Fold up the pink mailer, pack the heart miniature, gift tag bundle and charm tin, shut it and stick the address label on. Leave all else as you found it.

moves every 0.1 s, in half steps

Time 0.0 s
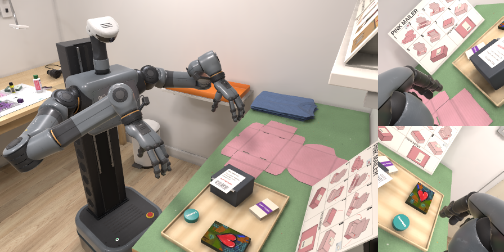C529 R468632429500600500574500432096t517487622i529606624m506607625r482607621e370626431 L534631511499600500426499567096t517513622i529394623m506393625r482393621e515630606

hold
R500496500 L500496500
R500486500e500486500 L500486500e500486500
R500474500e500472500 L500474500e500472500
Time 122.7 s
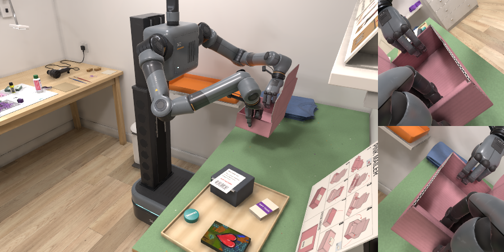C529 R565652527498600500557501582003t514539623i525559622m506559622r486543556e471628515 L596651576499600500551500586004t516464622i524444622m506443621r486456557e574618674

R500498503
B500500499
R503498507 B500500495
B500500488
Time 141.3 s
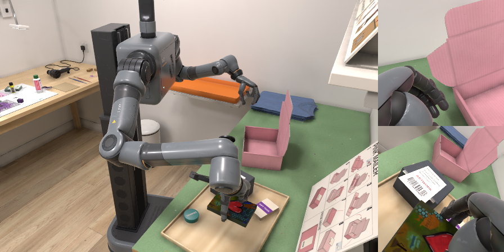C529 R530658412500600500553500585085t516496624i528598625m506598625r487542557e444621430 L570644569499590457403509522026t517475624i525432625m506432625r487460567e481634650

R552498622500488500500
R551500624501488498500 L500500500
R550498622503490500500
R550498622503490500500
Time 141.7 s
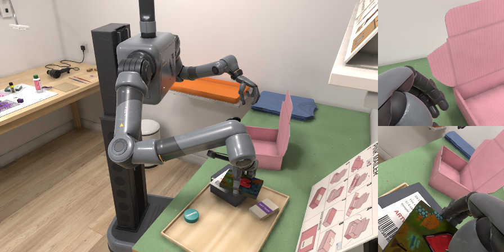C529 R542658438500600500547500589085t516496624i528598625m506598625r487542556e448625433 L570644569499590457403509522026t517475624i525432625m506432625r487460567e481634650

R551500621500490500500 L501500498
R551500624500490500500
R551498624501488498500
R551498624501488498500
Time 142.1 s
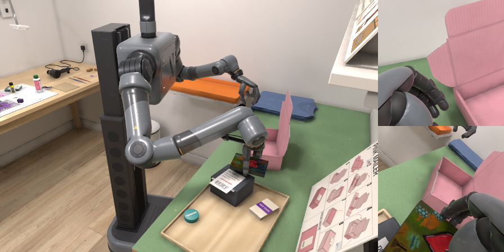C529 R554658465500600500539500592085t516496624i528598625m506598625r487542556e460629437 L570644569499590457403509522026t517475624i525432625m506432625r487460567e482634650

R550498622501490498500
R550498622501490498500
R551498621501490498500
R551500621501490498500
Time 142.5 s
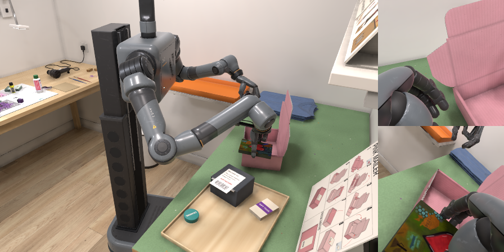C529 R565658491500600500532500595085t516496624i528598625m506598625r487542556e476631445 L570644569499590457403509522026t517475624i525432625m506432625r487460567e482634650

R551500621500488500500
R551498624501488498500
R551498621500490497500
R543500608500492497500
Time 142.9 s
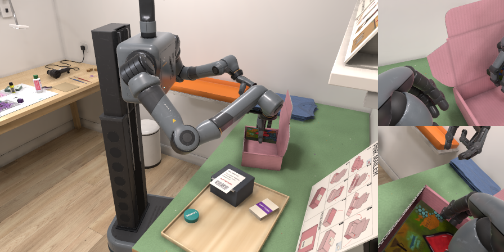C529 R576658517500600499523501597085t516496624i528598625m506598625r487542556e493630457 L570644569499590457403509522026t517475624i525432625m506432625r487460567e482634650

R537500589501492498500
R521500552
R510498517t503518502r500501500
R501500498
